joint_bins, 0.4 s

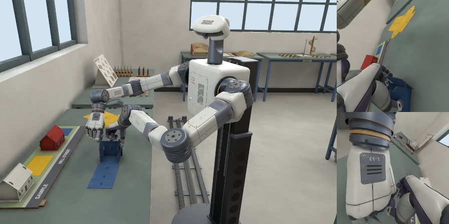R joints 63 39 -64 90 84 -61 -25, 585 -105 99, 2 4 -100, 39 92 4, 4, tips 18 33 105, 18 61 108, 6 43 74, -10 40 66, -21 39 60. L joints 66 15 -80 98 50 -60 9, 509 -106 71, 20 6 -98, -34 94 -1, 47, tips 16 -5 123, 15 -89 124, 6 -44 74, -10 -40 66, -21 -39 60. Torso joints 691. Base. Camera 721 1020 673, -37 -86 -36, -92 39 2

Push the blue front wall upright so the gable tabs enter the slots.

128 128 128 128 128 128 128 12 127 128 128 128 128 128 128 128 128 128 128 128 128 128 128 128 128 128 126 128 129 127 124 128 128 128 128 128 128 128 128 128 128 128 128 128 128 128 128 128 128 128
